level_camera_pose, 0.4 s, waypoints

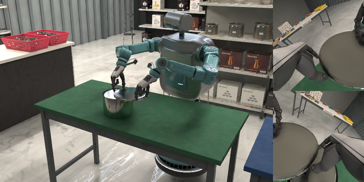R -110 629 1672, 15 98 -15, -72 1 -69, 41, tips 10 9 124, 14 85 125, 6 44 66. L 24 629 1537, -16 97 16, 71 0 70, 39, tips 11 -10 124, 14 -83 125, 6 -44 66. Base. Camera 803, 0 36 93, 100 1 0
R473657668515598485428501431041t500500500i500500500m500500500 L506657634484597516571500570039t500500500i500500500m500500500 B500500500

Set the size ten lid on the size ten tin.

R474657667516598484429500430025t506505500i501497500 L506657635484597516571500570038t505499500i501500500m500500504 B494451437
